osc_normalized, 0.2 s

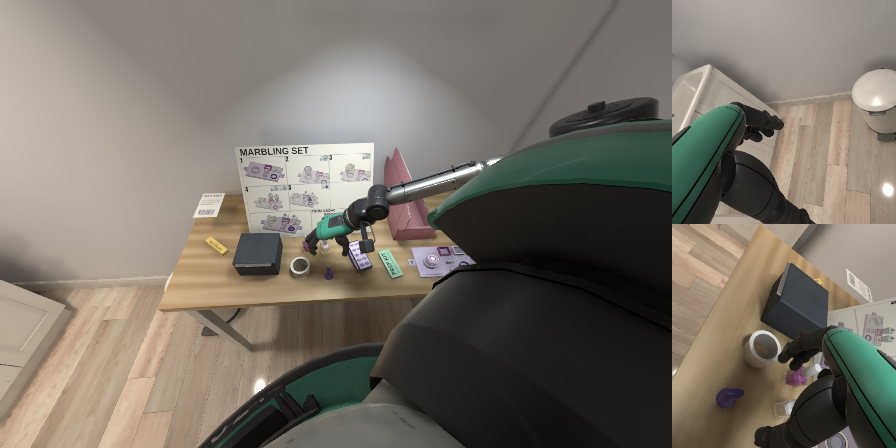R 350 -262 101, 1 0 -100, 71 71 0, 71, tips 15 4 125, 24 89 125, 6 89 125, -10 40 66, -21 39 59. L 429 447 303, 0 0 -100, -100 0 0, 96, tips 15 12 123, 21 -106 124, 4 -106 125, -13 -107 122, -28 -104 102. Base. Head -39 49. Camera 79 -49 639, 48 -42 -77, -63 -78 3

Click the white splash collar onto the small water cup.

[0.087, 0.134, -0.063, 0.000, 0.009, -0.079, -0.47, 0.000, 0.000, 0.000, 0.000, 0.000, 0.000, 0.000, 0.000, 0.000, 0.000, 0.000, 0.000, 0.000, 0.000, 0.000, 0.000, 0.000, 0.000, 0.000, 0.000, 0.000, -1.00, 0.000, 0.000, 0.000, 0.000, 0.000, 0.000, 0.000, 0.000, 0.000, 0.000, 0.000, 0.000, 0.000, 0.000, 0.000, 0.000, 0.000, 0.000, 0.000, 0.000]
